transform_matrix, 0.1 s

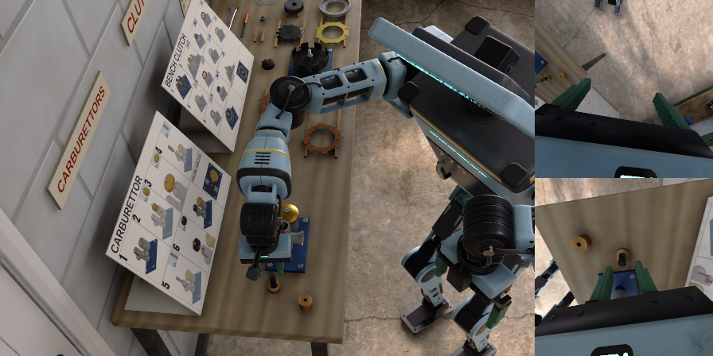R 603 -107 80, 0 0 -100, 82 -57 0, 38. L 415 271 334, 0 0 -100, 0 100 0, 110. Base. Camera 877 548 1286, -27 -57 -77, -83 54 -11
right matrix: 0.566 0.824 0.002 0.603 0.824 -0.566 -0.003 -0.107 -0.001 0.003 -1.000 0.080; gripper: 0.038
left matrix: -1.000 0.000 0.000 0.415 0.000 1.000 0.000 0.271 0.000 0.000 -1.000 0.334; gripper: 0.110
base: 0.000 0.000 0.000

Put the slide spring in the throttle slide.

right matrix: 0.566 0.824 0.002 0.603 0.824 -0.566 -0.003 -0.107 -0.001 0.003 -1.000 0.077
